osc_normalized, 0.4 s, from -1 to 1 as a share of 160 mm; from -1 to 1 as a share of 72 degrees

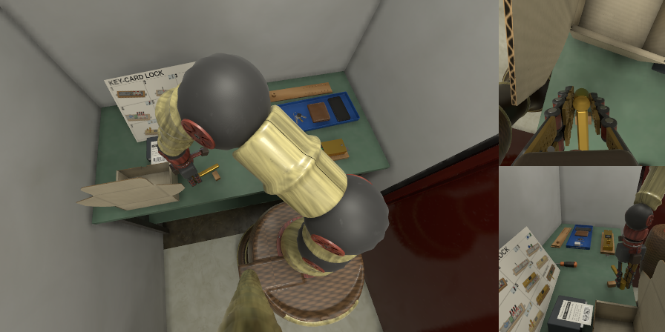R 362 357 110, -1 1 -100, 93 38 0, 24. Base. Camera 32 186 942, 38 -7 -92, -17 -99 0

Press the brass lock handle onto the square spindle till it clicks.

[0.001, 0.001, 0.019, -0.001, -0.002, -0.007, 0.99, 0.000, 0.000, 0.000]
